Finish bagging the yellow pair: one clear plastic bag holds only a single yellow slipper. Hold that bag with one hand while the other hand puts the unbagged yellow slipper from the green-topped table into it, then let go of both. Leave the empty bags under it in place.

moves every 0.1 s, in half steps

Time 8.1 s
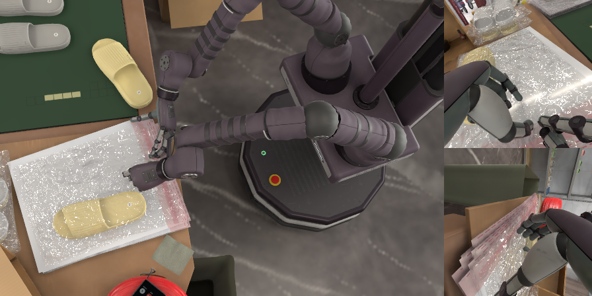C570 R497936408433564463555510417111t515479638i521605641m504606641r487606636l472608620e577837489 L495937382488595529593501535021t515485640i515432640m507465580r491468570l478468563e607843390

R501512497 L502512499
R502514499 L503512501
R502512499 L503512501
hold
R502496499i502501500 L502496499
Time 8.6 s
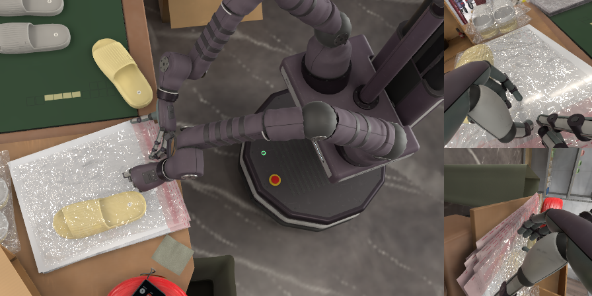C570 R497938408433564462555509417111t515479638i519605640m504606641r487606636l472608620e576838489 L495940382488595529593501535021t515485640i515432640m507465580r491468570l478468563e606844390

Ri503501500
Ri504501500
hold
L502496499
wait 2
R502502499 L502500499
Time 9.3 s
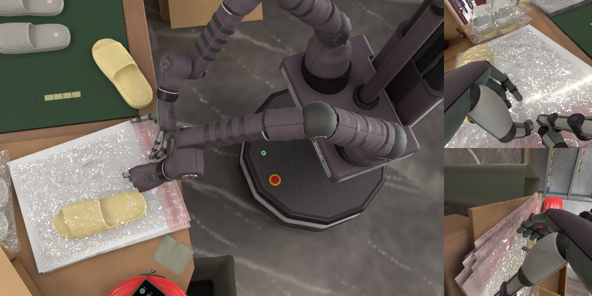C570 R496938408433564463555510417112t515478638i521605640m504606641r487606636l472608620e576838489 L495939382488595529593501535021t515485640i515432640m507465580r491468570l478468563e606844390

R502504499 L502504499
hold
hold
R502502499503500501500
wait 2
R502504499 L502502499501500497500
R502506499i503501501 L500502500501500496500t500493500i500505500
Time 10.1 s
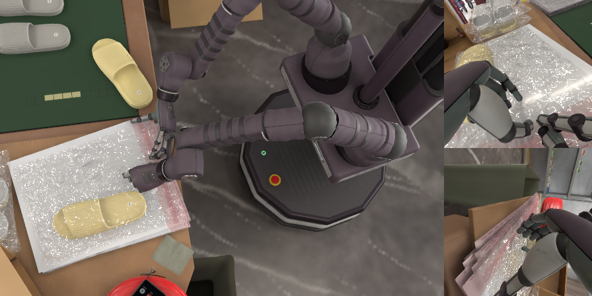C570 R497938408433564463555510417112t515478638i521605640m504606641r487606636l472608620e576838489 L495940382488595529593501535021t515485640i515432640m507465580r491468570l478468563e606844389

L497502499
Ri503502501 L495502498i500505500
Ri503502500 L494502496t499495500i500505500
R500506500 L492502496i500505500
L493502498t499496500i500505500
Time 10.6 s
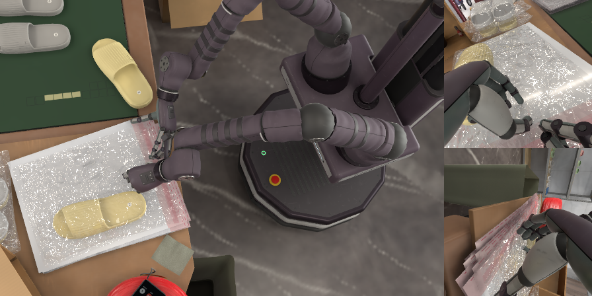C570 R497938408433564462556509417111t515479638i520605641m504606641r487606636l472608620e576838489 L493940381490595529593499536010t516478640i515440641m507465580r491468570l478468563e604846389

Ri504502499 L493502498t499495500i500505500
L493502498i500505500
Ri504502500 L492502496t500494500i500505500
L494502496t500494500i500506500
Ri505502500 L494502496t500493499i500506499
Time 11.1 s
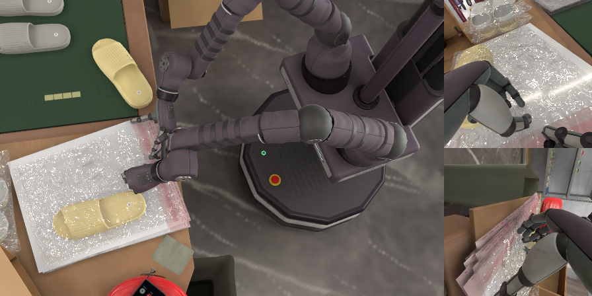C570 R496938408433564462555509417112t515479639i520605641m504606641r487606636l472608620e576838489 L492940381490595529593499535003t516474640i515446641m507465580r491468570l478468563e603847389

L494502496t499493499i500506499
L494502496t499494499i500506499
L494502496t499495500i500505500
L495502498t499495500i500505500
L496502499t499494500i500506500
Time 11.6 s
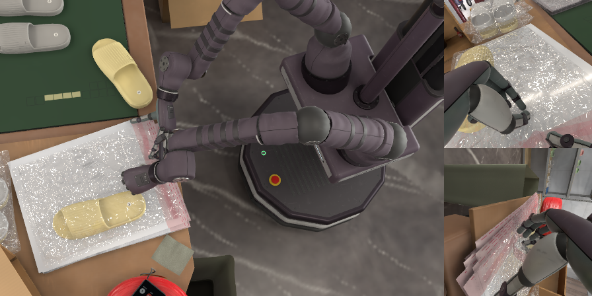C570 R496938408433564462555509417112t515479638i521606640m504606641r487606636l472608620e576838489 L490940380490595529593499535000t516469640i515452641m507465580r491468570l478468563e602849388

Lt499493499i500506499
Lt500494498i501505498
Lt500488497i502509496m500500498r500500498l500500498
Lt501485496i503513494m500500496r500500496l500500497
Ri505501501 Lt500484496i502514494
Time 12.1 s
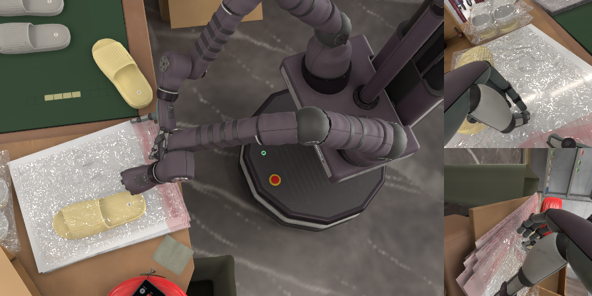C570 R496938408433564462555509417112t515479638i521606640m504606641r487606636l472608620e576838489 L489939380490595529593499536000t516468641i516454642m507465578r491468568l478468561e602849388

Lm500500496r500500496l500499497
Lm500500496r500499496l500499497
Lm500500496l500499497
Ri505502500 Lt501484495m500500496r500499497l500499497
Lm500500496r500499497l500499497
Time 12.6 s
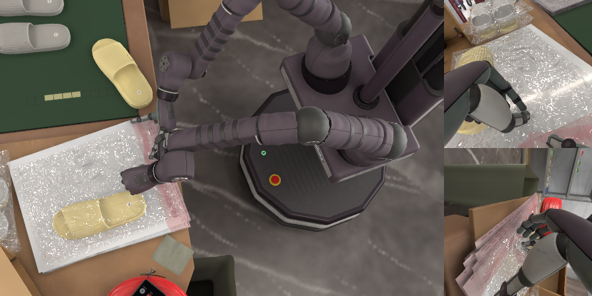C570 R496938408433564462555509417112t515479639i521605641m504606641r487606636l472608620e576838489 L489939380490595529593499536000t515468641i515454642m507464572r491467563l477467556e602849388

Lm500500496r500499497l500499497
Ri505502499 Lm500499496r500499497l500499497
Lr500499498
Lm500499498r500498498l500499499
hold
hold
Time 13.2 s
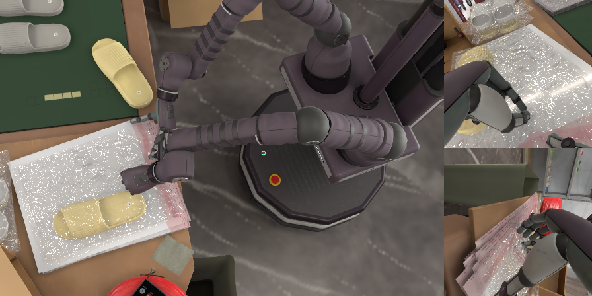C570 R496938408433564462555509417112t515479639i521606640m504606641r487606636l472608620e576838489 L489939380490595529593499536000t515468641i515454642m507463566r491464558l477465552e602849388

hold
R504494499
R502486499
R494480494
R485480488
R482492483i497499500
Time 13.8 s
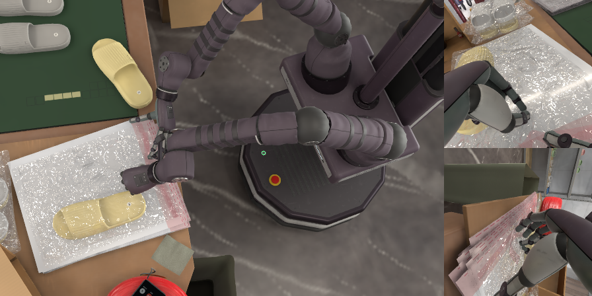C570 R495936407433564463555510417113t515479638i526607640m504606641r487606636l472608620e577837489 L489939380490595529593499536000t515468641i515454642m507463566r491464558l477465552e602849388

R482508485i496498500
R489518491
R494518496i498499500 L504502501
L504496501
L504488501
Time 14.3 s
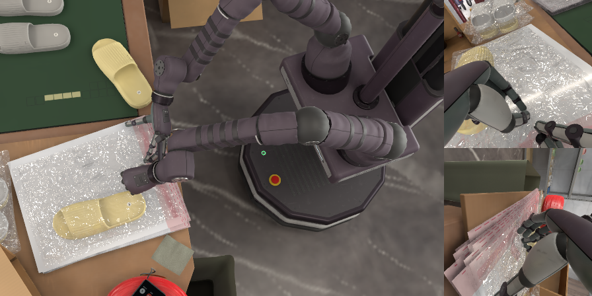C570 R493938405433564463555510417111t515479639i520605640m504606641r487606636l472608620e574840487 L490939380490595529593499536000t515468641i515454642m507463566r491464558l477465552e602849388

R503504501i501500501 L505474502
L508462504t500488496i502511495
Ri502501501 L510456503t500490497i501508496m500500501r500501501l500500501
Ri503501500 L511456502m500501502r500501502l500501502
L509468501m500501503r500501503l500501502
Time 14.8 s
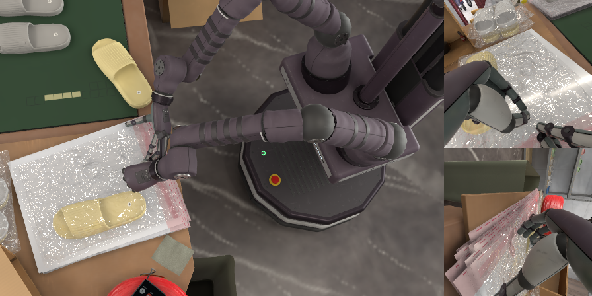C570 R493938405433564463555510417111t515479639i519605641m504606641r487606636l472608620e574840487 L491933380490595529593499536000t515468641i515454642m507463567r491464559l477465553e605845389

Ri504501500 Lm500501503r500501503l500501502
hold
Ri504501500 L503498501
Ri504501500
hold
Ri505501500
hold
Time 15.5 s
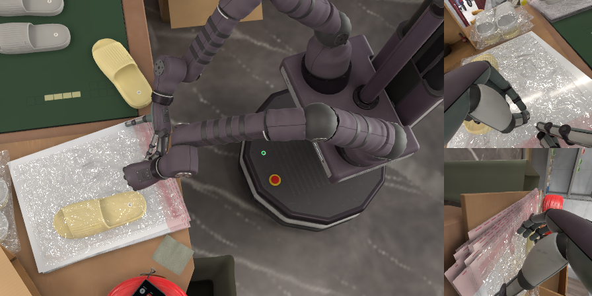C570 R493938405433564463555510417112t515479639i520605641m504606641r487606636l472608620e574840487 L491931380490595529593499535000t515468641i515454642m507464570r491465561l477466555e606844389

hold
hold
hold
hold
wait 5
L505484496500502506500
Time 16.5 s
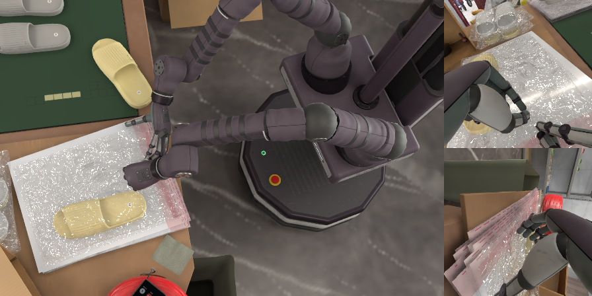C570 R493938405433564463555509417112t515479639i521605641m504606641r487606636l472608620e574840487 L491931380490595529594499535000t515468641i515454642m507464570r491465561l477466555e606844389

L507472496499504515500t500495498i501503498m499500502r500501502l500501502
Ri505501500 L513462494499508522500t500507499i500489499m499500503r500502505l500502505
L515462495498508526500t500517499i499479499m500503506r500501507l500501506
L519468494498510530500t499519500i499478500m500503506r500501506l500501505
L524476496497510535500t500512500i500486500
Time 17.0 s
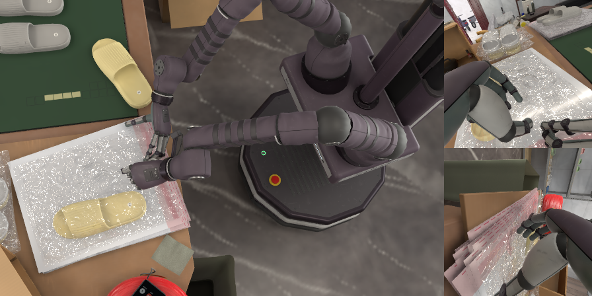C570 R493938405433564463555509417112t515479639i521605640m504606641r487606636l472608620e574840487 L493924379475592529594516530019t515484640i514432640m507467577r491467569l478468562e612838384

L528482497496512537500m500498504
L532484500496512539500
Ri504501501 L534486501495514542500
L534486501495514542500
L532492502495514542500
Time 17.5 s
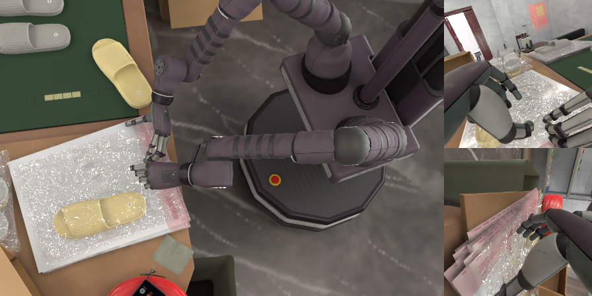C570 R493938405433564463555509417112t515479639i521605641m504606641r487606636l472608620e574840487 L498920379452583529587544520024t515487640i515429640m507465580r491468570l478468562e622834371

L531498504497512541500
L529512505498512539500
Ri504501499 L526526508498512539500
L524540509498512537500
Ri504502499 L523544511499512534500
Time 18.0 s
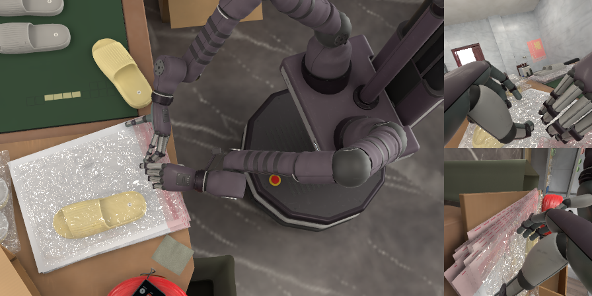C570 R493938405433564463555509417112t515479639i521605640m504606641r487606636l472608620e574840487 L503924380433567531573568512024t515487640i515429640m507465580r491468570l478468562e624839359

L518534509500510523500
L510520505
hold
hold
hold
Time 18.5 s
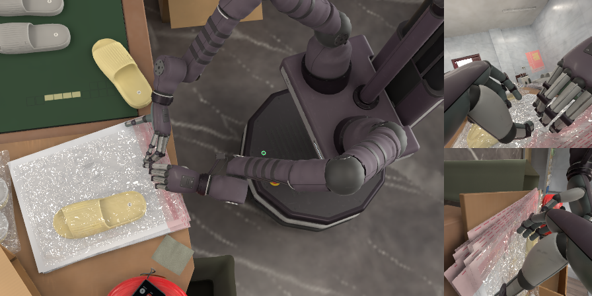C570 R493938405433564463555509417112t515479639i521605640m504606641r487606636l472608620e574840487 L504927381429562534568573509024t515487640i515429640m507465580r491468570l478468562e621844355

hold
hold
L490506497506492494500
Ri504501501 L482514496513486487500
L476520498515482482500
L476520498513482483500
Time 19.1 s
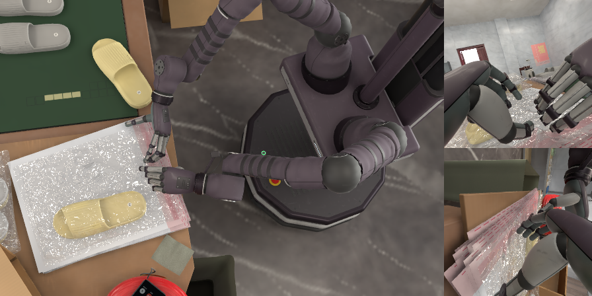C570 R493938405433564463555509417112t515479639i521605641m504606641r487606636l472608620e574840487 L501930380431565533572567519024t515487640i515429640m507465580r491468570l478468562e619845357

Ri504502500 L478520499510486486500
L483520499
L488520502503496497500
L490518501
Ri504502499 L494516502
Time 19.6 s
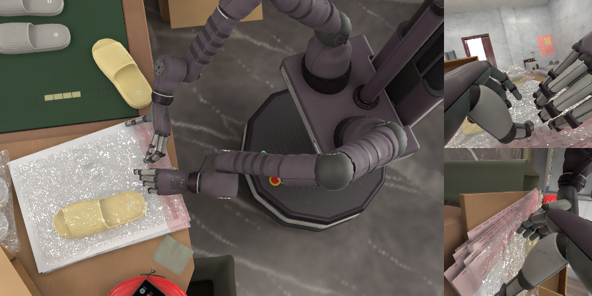C570 R493938405433564462555509417112t515479639i521605641m504606641r487606636l472608620e574840487 L498935380433567532574563525024t515487640i515429640m507465580r491468570l478468562e615847359

L496512501
L500508500
Lt499501500
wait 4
Lt498502500
L500500500
L497500499
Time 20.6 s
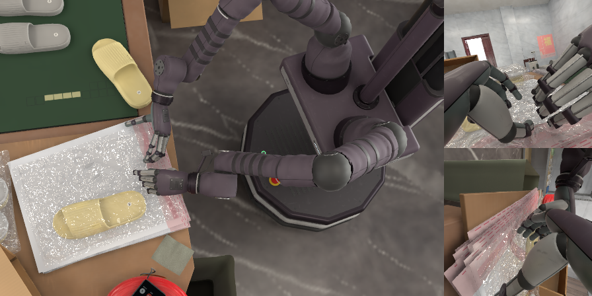C570 R493938405433564463555509417112t515479639i521606640m504606641r487606636l472608620e574840487 L497936380433567532574563525023t516485639i515429640m507465580r491468570l478468562e614849359

L494500496t498503500
Ri503501501 L489500493t498503501
L487500492
L487500492t498503501
L489500493
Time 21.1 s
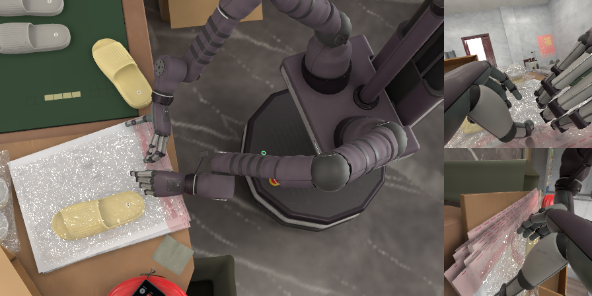C570 R493938405433564463555509417112t515479639i521605641m504606641r487606636l472608620e574840487 L495936379433567532574563525023t516486640i515429640m507465580r491468570l478468562e613850358

L492500494
Ri504502499
Lt497504500
hold
hold
Lt497504499
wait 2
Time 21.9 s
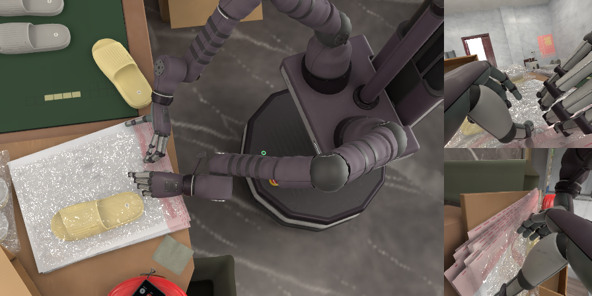C570 R493938405433564463555509417112t515479639i521605640m504606641r487606636l472608620e574840487 L494936379433567532574563525024t515487639i515429640m507465580r491468570l478468562e613850358

L502496499
L502490499
hold
L503492501500500500500t499502501
Lt501499500
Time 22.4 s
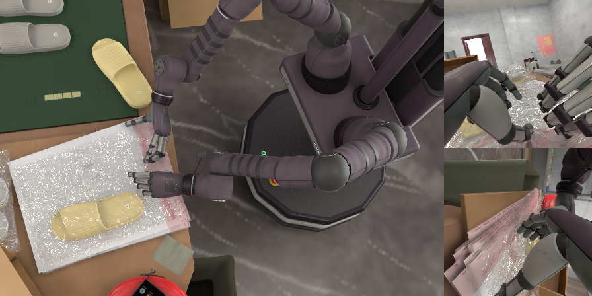C570 R493938405433564463555509417112t515479639i521605640m504606641r487606636l472608620e574840487 L494935378433567532574562525028t513490640i515429640m507465580r491468570l478468562e613850358

Lt502497500
Ri504501501
hold
hold
Ri504502500
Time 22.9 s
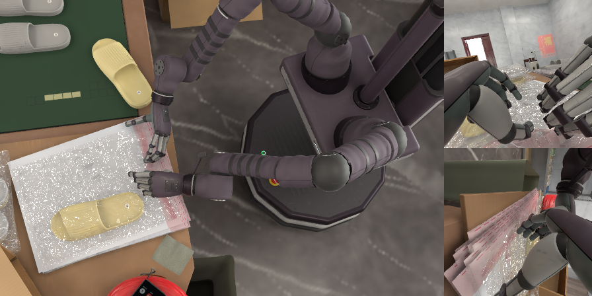C570 R493938405433564462555509417112t515479639i521605641m504606641r487606636l472608620e574840487 L494935379433567532574562525025t514487639i515429640m507465580r491468570l478468562e613849359

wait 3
Ri504502499 L495498498
L490500495
L483500493
L480498492
L480498492
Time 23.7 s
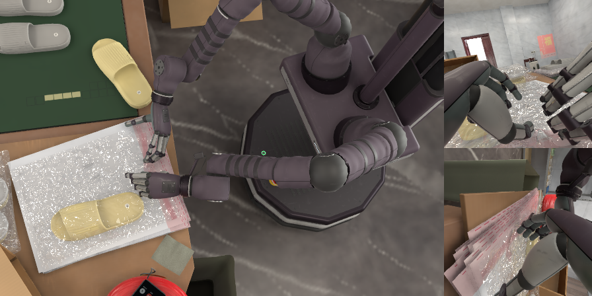C570 R493938405433564463555509417112t515479639i521606640m504606641r487606636l472608620e574840487 L491935377433567532574562525025t514487639i515429640m507465580r491468570l478468562e612851358

L483498493
L488498496
L495498498
hold
Ri505501500
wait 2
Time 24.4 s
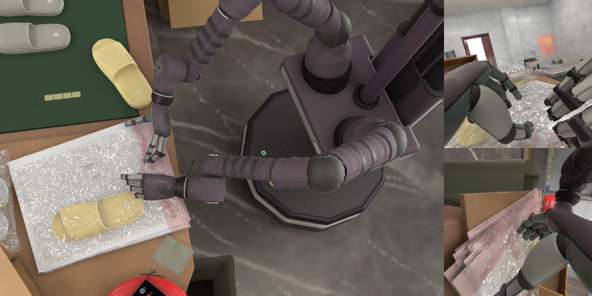C570 R493938405433564463555509417112t515479639i521605640m504606641r487606636l472608620e574840487 L489935376433567532574562525025t515487639i515429640m507465580r491468570l478468562e611852358

L499498498t500496500i500505500
L499498496
Lt500496500i500505500
Ri504502501 L501500497t500496500i500505500
Li500505500
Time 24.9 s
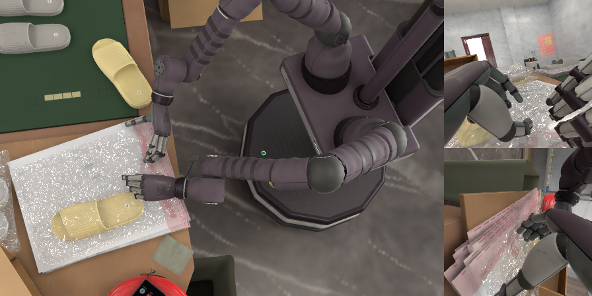C570 R493938405433564463555509417112t515479639i521605641m504606641r487606636l472608620e574840487 L488935376433567532574562525016t515482639i515437641m507465580r491468570l478468562e611852358

L502500499t500496500i500505500
Lt500496500i500505500
L502500499t500496500i500505500
Ri504502499 Lt500496500i500505500
L503502501t500496500i500505500
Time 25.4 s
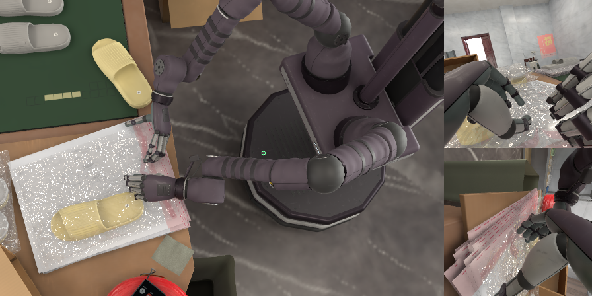C570 R493938405433564462555509417112t515479639i521605641m504606641r487606636l472608620e574840487 L488935376433567532574563525006t515476639i515444641m507465580r491468570l478468562e611853358

Lt500496500i500505500
L504502501t500496500i500505500
Lt500496500i500505500
Lt500496500i500506500
L502500499t500495500i500506500
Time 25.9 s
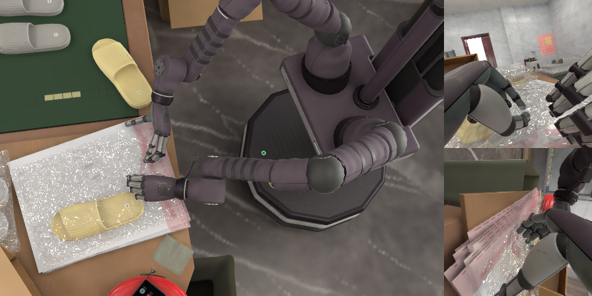C570 R493938405433564463555509417112t515479639i521605641m504606641r487606636l472608620e574840487 L489936376433567532574563525000t515470640i515452641m507465580r491468570l478468562e611853358

L502498499t500495500i500506500
L502488499t500495500i501505500
L502476499t500495500
L501468502501500497500t500493499
L501464502504498494500t500496499i501506498
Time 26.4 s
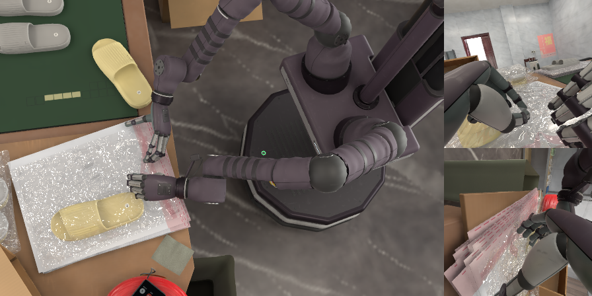C570 R493938405433564463555509417112t515479639i521606641m504606641r487606636l472608620e574840487 L489932376433567532574562526000t515468641i515454643m507465580r491468570l478468562e612851358

Ri503501500 L499464504509494490500t500492497i501510495m500500498r500500499l500500499
L498466507512490485500t501488496i502514493m500500496r500500496l500500497
L499466509517486482500t501486496i503515493m500500496
L498468511520486478500m500500496r500500496l500499497
L499476509516490484500m500500496r500499496l500499497
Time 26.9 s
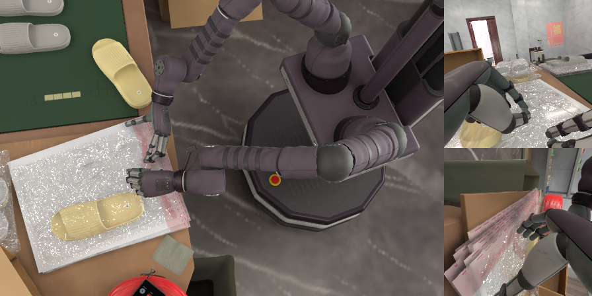C570 R493938405433564463555509417112t515479639i521605640m504606641r487606636l472608620e574840487 L488926377439571534578549538000t517468640i518455642m507465575r491468565l478467559e615845363

L499486504m500500496l500499497
Lm500500496r500499497l500499497
Lm500500496r500499497l500499497
L503498501499500498500m500500496r500499497l500499497
Lm500499496r500499497l500499497
